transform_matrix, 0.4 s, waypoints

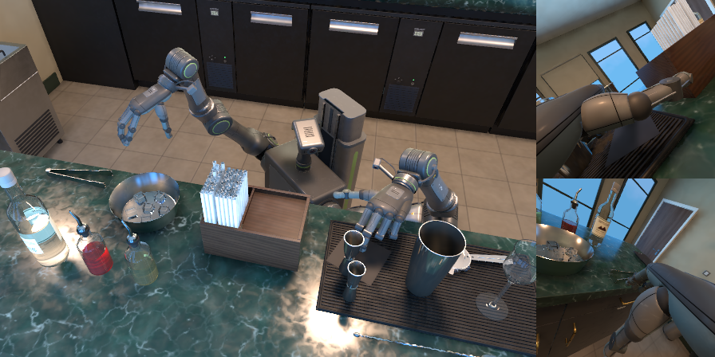R 636 -39 1170, 23 10 -97, 97 2 24, 114, tips 18 -13 147, 25 124 148, 5 125 149, -15 125 145, -33 123 122. L 312 593 1136, 54 20 -82, -77 -28 -57, 37, tips 135 -34 76, 25 -89 150, 4 -89 149, -12 -48 80, -25 -46 72. Camera 843 995 1958, -38 -61 -70, -85 53 0
right matrix: -0.045 0.971 0.235 0.636 0.994 0.021 0.104 -0.039 0.096 0.238 -0.966 1.170; gripper: 0.114; thumb: 0.018 -0.013 0.147; index: 0.025 0.124 0.148; middle: 0.005 0.125 0.149; ring: -0.015 0.125 0.145; little: -0.033 0.123 0.122
left matrix: 0.339 -0.771 0.539 0.312 -0.941 -0.276 0.196 0.593 -0.002 -0.573 -0.819 1.136; gripper: 0.037; thumb: 0.135 -0.034 0.076; index: 0.025 -0.089 0.150; middle: 0.004 -0.089 0.149; ring: -0.012 -0.048 0.080; little: -0.025 -0.046 0.072

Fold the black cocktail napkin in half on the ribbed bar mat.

right matrix: -0.041 0.973 0.226 0.637 0.995 0.019 0.096 -0.038 0.089 0.229 -0.969 1.170
left matrix: 0.338 -0.771 0.539 0.332 -0.941 -0.276 0.196 0.597 -0.002 -0.573 -0.819 1.110; ring: -0.012 -0.047 0.080
